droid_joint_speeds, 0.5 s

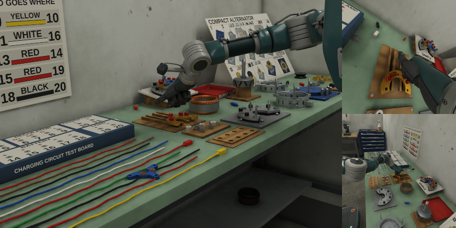R joints 74 31 -90 85 40 -74 82, 654 -103 20, -1 0 -100, 94 -33 0, 0, tips 54 100 78, 23 47 56, 5 45 53, -13 42 46, -30 44 50. Torso joints 709. Base. Camera -178 815 368, 66 -71 -27, -74 -67 -4

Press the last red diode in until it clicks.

[-0.02, -0.13, 0.01, -0.06, -0.03, -0.05, 0.05, 1.00, 0.000, 0.000, 0.000, 0.000, 0.000, 0.000, 0.000, 0.000, 0.000, 0.000, 0.000, 0.000, 0.000, 0.000, -0.005, 0.001, 0.000, 0.000, 0.000]
